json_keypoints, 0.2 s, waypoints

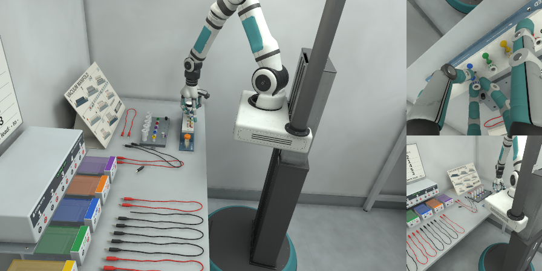R 416 -183 109, 0 0 -100, 98 21 0, 13, tips 0 -14 145, 95 -31 143, 9 12 146, -9 11 145, -92 -30 144. Base. Camera 143 1178 843, 12 -84 -53, -98 -19 9
{"arm": {"points": [415.9, -183.2, 228.6, 400.0, -186.2, 108.5, 432.0, -179.4, 108.6], "thumb": [0.0, -14.1, 144.9], "index": [95.4, -30.8, 142.9], "middle": [9.0, 11.8, 146.0], "ring": [-8.6, 11.2, 145.5], "little": [-91.6, -29.7, 143.8]}, "base": [0.0, 0.0, 0.000]}

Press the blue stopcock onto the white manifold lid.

{"arm": {"points": [415.9, -182.6, 223.5, 405.7, -184.6, 103.5, 425.6, -180.4, 103.5], "thumb": [0.0, 11.1, 126.7], "index": [100.6, -32.3, 139.6], "middle": [-5.9, -8.1, 129.0], "ring": [6.4, -6.9, 129.5], "little": [-89.8, -29.4, 144.7]}, "base": [-0.1, 0.2, 0.000]}
